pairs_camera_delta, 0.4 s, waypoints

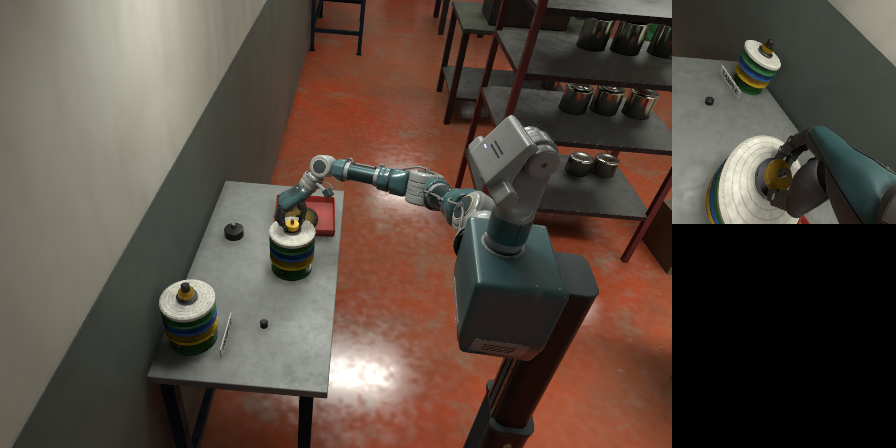R -145 -1 1666, -8 77 63, -94 16 -31, 32, tips 15 18 124, 26 65 126, 7 65 125, -10 40 59, -21 40 54. Base. Camera 1246, 6 -78 -63

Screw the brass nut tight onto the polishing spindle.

position x=+3 y=+0 z=+0 rotation rx=-0.8 ry=+10.3 rz=+7.8 grip=-15 thumb thumb_x=+2 thumb_y=+14 thumb_z=-3 index index_x=-4 index_y=-13 index_z=-3 middle middle_x=-1 middle_y=-11 middle_z=-3 ring ring_x=-1 ring_y=+2 ring_z=-2 little little_x=+0 little_y=+1 little_z=-2 | base forward=+0 left=+0 turn_left=+0.0
